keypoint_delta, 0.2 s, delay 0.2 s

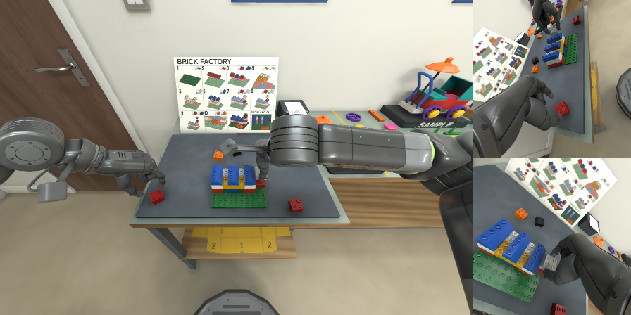R 71 353 290, 0 100 0, -1 0 100, 15, tips 15 26 124, 15 67 125, 7 45 63, -10 43 55, -22 42 51. L -232 362 237, 0 100 0, -84 0 -54, 24, tips 15 -20 124, 15 -74 126, 6 -43 74, -10 -40 66, -22 -39 60. Base. Head 0 34. Camera 437, 0 72 70, 100 0 0

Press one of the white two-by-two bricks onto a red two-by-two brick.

R501522501500501514501501484t503515496i502487496m500500500r500500500l501499501 L500500500496500498504500503t500500500i500500500m500500500r500500499l500500499 B500500500
